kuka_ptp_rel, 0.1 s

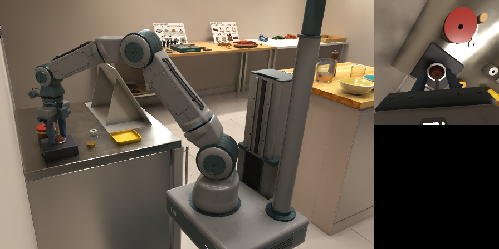R joints 48 33 -4 82 2 65 -1, 425 -442 62, 0 -1 -100, -78 -62 0, 47. Torso joints 446. Base. Camera 613 666 552, -51 -77 -38, -84 54 3

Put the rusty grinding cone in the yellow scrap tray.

PTP_REL {A1 0.00, A2 0.05, A3 0.01, A4 -0.01, A5 0.00, A6 -0.02, A7 0.01}
GRIP(6.9)
